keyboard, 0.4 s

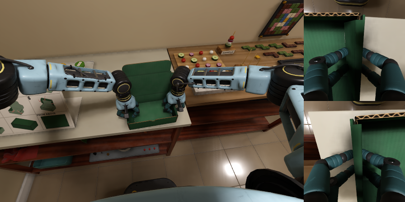R 110 579 366, 0 100 0, -99 0 -12, 4, tips 19 -5 125, 19 15 128, -19 17 128, -19 -2 129. L -113 566 327, 1 100 0, -98 1 -17, 17, tips 19 16 129, 19 -18 130, -19 -17 130, -19 16 130. Base. Head -7 55. Camera 604, 0 82 58, 100 0 0

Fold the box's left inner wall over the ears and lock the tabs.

R> f2 x4 L> a3 f2 s1 x16 thumb 0 -2 -1 index 0 6 -4 middle 0 6 -3 ring 0 -5 -3
